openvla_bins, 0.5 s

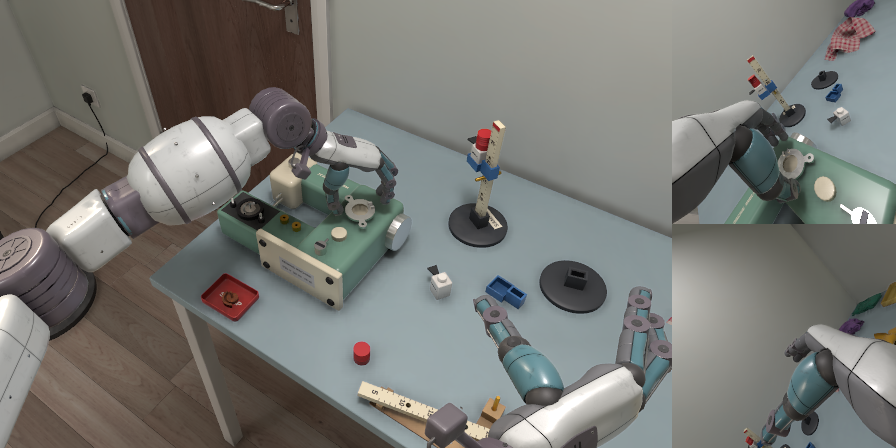R 221 83 577, 12 -61 78, 98 -4 -18, 119, tips 21 -14 152, 30 130 154, 6 130 155. L 46 -47 1136, 10 67 74, -94 31 -15, 72, tips 22 -12 153, 34 -104 154, 9 -105 154. Base. Camera 931, -2 -69 -72

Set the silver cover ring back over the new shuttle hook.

128 128 128 128 128 128 255 128 128 128 128 128 128 128 128 128 128 137 137 128 128 128 148 128 127 128 128 130 128 128 128 128 128 128 128
